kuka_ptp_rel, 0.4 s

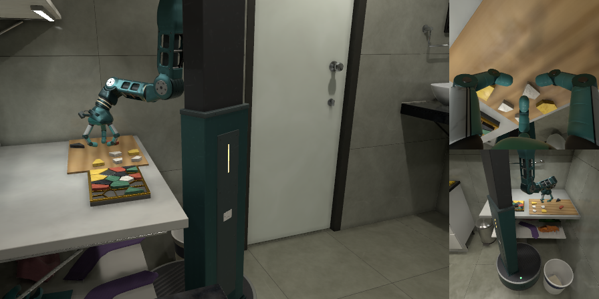R joints -10 -2 96 39 -80 107, 371 122 51, 0 2 -100, -17 -99 -2, 42, tips 0 -30 137, 26 15 136, -25 14 136. Torso joints 810. Base. Camera -887 925 470, 59 -75 -29, -78 -62 1

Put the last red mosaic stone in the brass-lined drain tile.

PTP_REL {A1 12.71, A2 10.53, A3 -12.80, A4 1.09, A5 -2.68, A6 -6.79}
GRIP(42.5)
